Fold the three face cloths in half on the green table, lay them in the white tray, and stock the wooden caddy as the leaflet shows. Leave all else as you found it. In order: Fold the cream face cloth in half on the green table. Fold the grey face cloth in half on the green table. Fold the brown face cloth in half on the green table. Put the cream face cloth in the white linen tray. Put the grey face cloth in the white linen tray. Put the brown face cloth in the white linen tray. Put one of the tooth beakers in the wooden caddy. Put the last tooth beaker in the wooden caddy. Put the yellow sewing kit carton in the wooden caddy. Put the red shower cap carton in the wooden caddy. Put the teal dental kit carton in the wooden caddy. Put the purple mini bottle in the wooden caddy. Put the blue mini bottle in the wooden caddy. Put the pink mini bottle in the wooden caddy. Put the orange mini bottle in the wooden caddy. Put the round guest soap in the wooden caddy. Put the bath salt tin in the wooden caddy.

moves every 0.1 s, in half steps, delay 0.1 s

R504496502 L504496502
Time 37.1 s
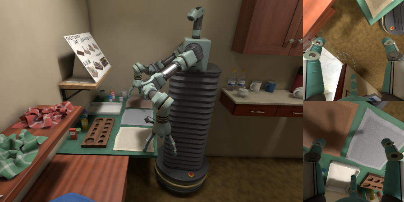C525 R479643579500600500487500401142t500418647i571541647m429541647e515599638 L520638417500600500513500599142t500582647i571459647m429459647e506584486

B500503501
B500510503
L502498501 B499520506
B499530509
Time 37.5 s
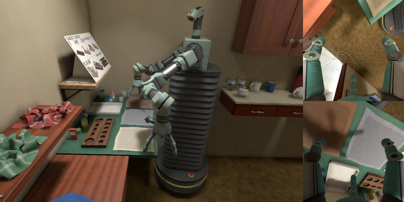C525 R479642576500600500488500401142t500418647i571541647m429541647e514599633 L522637414500600500512500599142t500582647i571459647m429459647e507584481

R502498492 B498539512
B498546515
B498552516
B498557517
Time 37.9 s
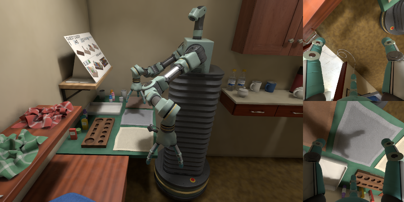C525 R478643553500600500492500400142t500418647i571541647m429541647e511599613 L527638393500600500508500600142t500582647i571459647m429459647e510584461

B497559518
B497559519
B497557518
B498553517
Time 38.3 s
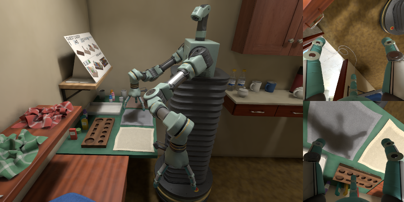C525 R477643524500600500497500400142t500418647i571541647m429541647e508599586 L535639366500600500503500600142t500582647i571459647m429459647e514584433

B498548515
B498541513
B499533510
B499523507
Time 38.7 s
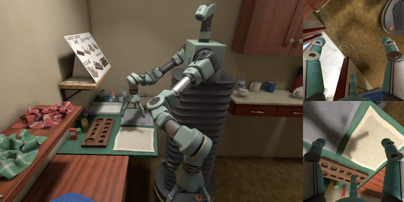C525 R478643502500600501501501400142t500418647i571541647m429541647e507599566 L541639347500600500499500600142t500582647i571459647m429459647e518584414

B500513504
hold
hold
hold
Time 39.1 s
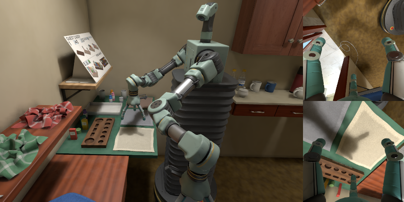C525 R479643498500600500501500400142t500418647i571541647m429541647e507599562 L543638344500600500498500600142t500582647i571459647m429459647e519584410

hold
hold
hold
hold
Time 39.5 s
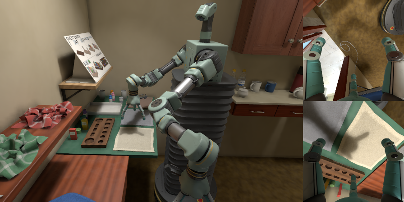C525 R479643499500600500501500400142t500418647i571541647m429541647e507599562 L543638344500600500499500600142t500582647i571459647m429459647e519584410

hold
hold
hold
L504496502500502500500
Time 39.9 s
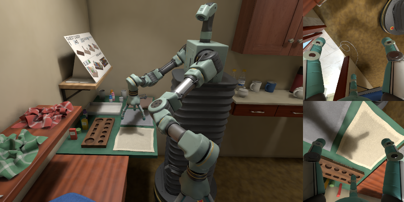C525 R479643499500600500501500400142t500418647i571541647m429541647e507599562 L543638344500600500499500600142t500582647i571459647m429459647e519584410

L504494496498506499500
L508488488496512496500
L511480483493520492500e513518500
L511474479490528488500e517526502
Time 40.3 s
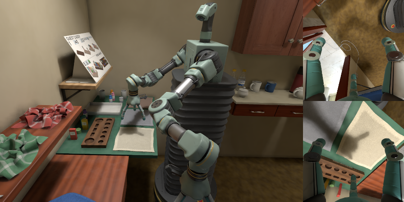C525 R479643498500600500501500400142t500418647i571541647m429541647e507599561 L543638343502600499503501600142t500582647i571459647m429459647e520585409

L510468476488536485500e523534503
L506464474487544482500e526538502
L505462473487552478500e532542503
L499462475488562474500e537546503
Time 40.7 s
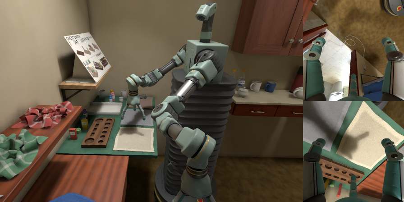C525 R479643499500600500501500400142t500418647i571541647m429541647e507599561 L545632338510599491524507597142t500582647i571459647m429459647e523589410

L493464479491570469500e543548504
L484466483494578463500e547550504
L472470488497586458500e553552502
L461474494497594456500e557550502
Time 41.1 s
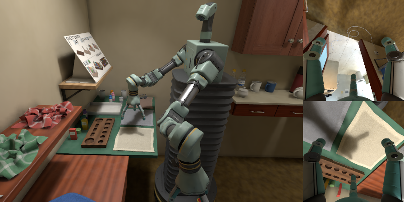C525 R479643499500600500501500400142t500418647i571541647m429541647e507599561 L543627333522595479562503578142t500582647i571459647m429459647e530597410

L446480500500602455500e561548499
L431486508504610457500e564542497
L419498519509618455500e566536493
L409510535512624454500e567532491
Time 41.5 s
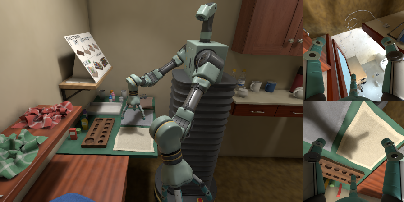C525 R479643499500600500501500400142t500418647i571541647m429541647e507599561 L532624333529587461595477520142t500582647i571459647m429459647e542608410

L400518548515628456500e567524487
L393520561516628463500e563514482
L387518573517626471500e556502474
L387514587518624478500e549492469
